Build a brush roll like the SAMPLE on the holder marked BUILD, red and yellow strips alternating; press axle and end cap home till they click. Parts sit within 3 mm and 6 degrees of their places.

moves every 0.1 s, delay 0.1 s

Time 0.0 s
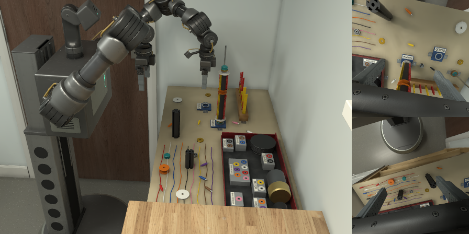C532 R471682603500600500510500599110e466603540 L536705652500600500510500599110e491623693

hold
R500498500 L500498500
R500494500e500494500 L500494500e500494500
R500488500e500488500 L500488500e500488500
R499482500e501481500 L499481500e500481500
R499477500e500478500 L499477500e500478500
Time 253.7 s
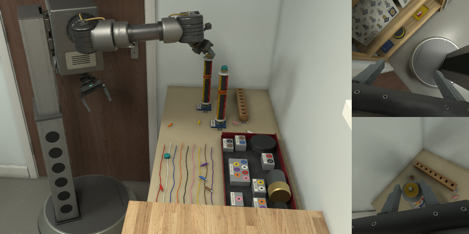C532 R544686692549569553573500432044e516621595 L405755679540589478417525450110e325705733

R499499498
R490495489
R481492478
R476500467500499500500
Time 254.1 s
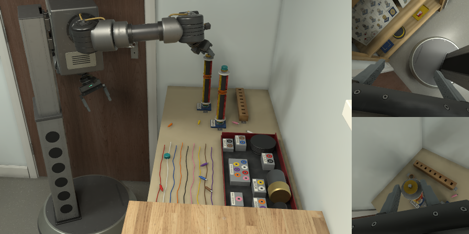C532 R540685688549569553573500432044e516619592 L405755680540589478417525450110e325705733

R477512459500497500497
R480524456500496500500
R481528454500495500500
R481530454500495501500
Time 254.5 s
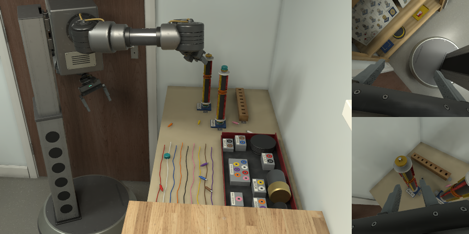C532 R532692671547569555576500435041e515625574 L405755679540589478417525450110e325705733

R480530454500495501500e487524446
R480530454500496500500
R480529454500496500500
R481529455500495500500
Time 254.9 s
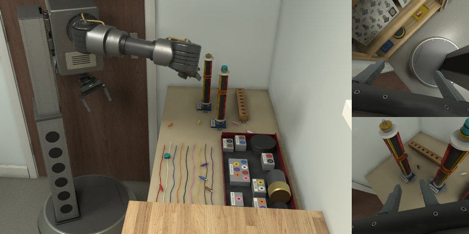C532 R524704653543569558580500440041e509635553 L405755679540589478417525450110e325706733

R481530454500495500500
R481530454500495500500
R480529455500495500500
R480529455500495500500
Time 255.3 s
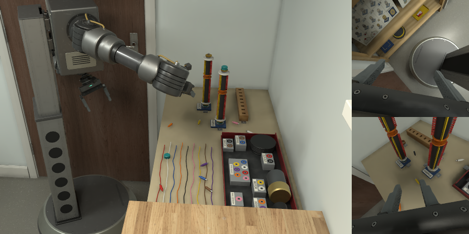C532 R517715637540570560583500445041e499643536 L405755679540589478417525450110e325706733

R480530454500495500500
R481530453500495500500
R481530454500496500500
R481529454500496500500
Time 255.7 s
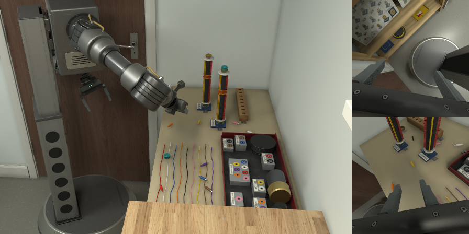C532 R509728616535570563587500451041e481647517 L405755679540589478417525450110e325706733

R480530454500495500500
R480529455500495500500
R480530455500495500500
R481530455500496500500
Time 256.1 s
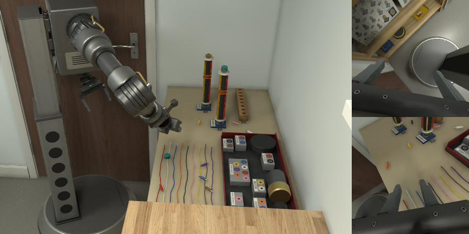C532 R502738600531570564590500456041e473646511 L405755679540589478417525450110e325706733

R482530458500496500500
R487530471500497500500e500506501
R493529483
R499518495
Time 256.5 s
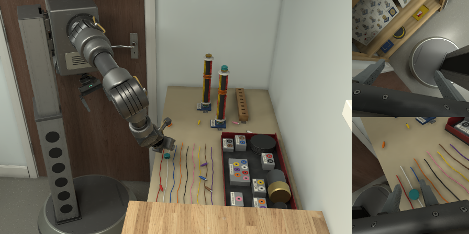C532 R496751585528569566592500461041e469648509 L405755679540589478417525450110e325706732

R499508499
R500501500500500500500
hold
hold
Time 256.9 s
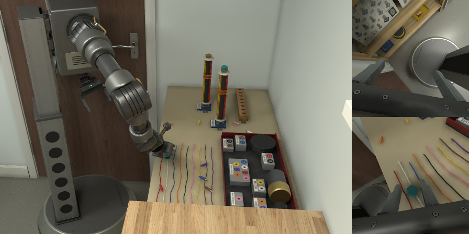C532 R495753585528569566592500461041e470649510 L405755679540589478417525450110e325706732

R500508501
R500515501
R500515501
R500509500
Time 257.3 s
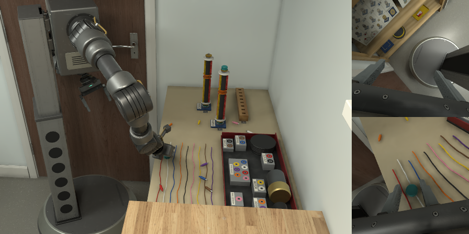C532 R495758585528570566592500461041e471653512 L405755679540589478417525450110e325706732

R500504500
hold
hold
R500500500500500500460
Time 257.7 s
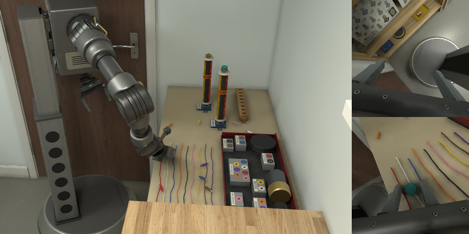C532 R495759585528569566592500461041e471653512 L405755679540589478417525450110e325706732

hold
hold
hold
R499497500
